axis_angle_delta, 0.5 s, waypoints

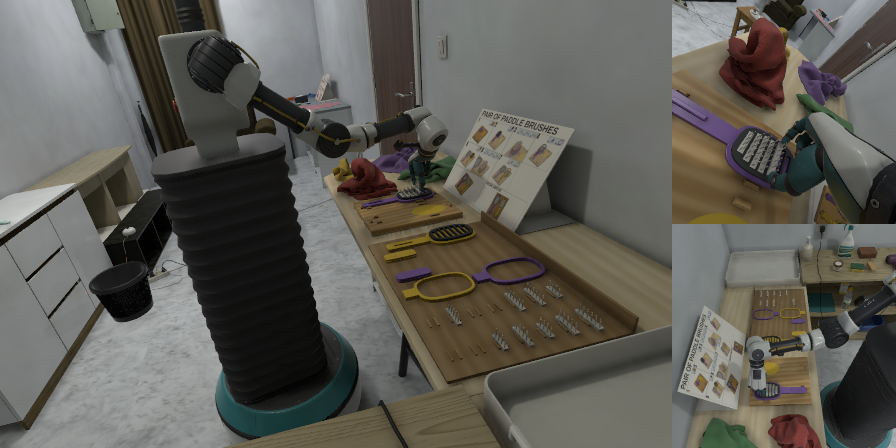R 577 -95 67, 0 1 -100, 20 98 1, 32, tips 15 14 124, 16 78 126, 7 45 63, -10 43 56, -22 42 51. Base. Camera -71 -1140 525, 28 86 -42, 92 -36 -14

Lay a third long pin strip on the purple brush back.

position: 0.0 0.0 -0.8; gripper: 1.7; thumb: 0.1 1.5 -0.2; index: 0.1 -1.6 -0.2; middle: 0.0 0.0 0.0; ring: 0.0 0.0 0.0; little: 0.0 0.0 0.0
base: 0.0 0.0 0.0
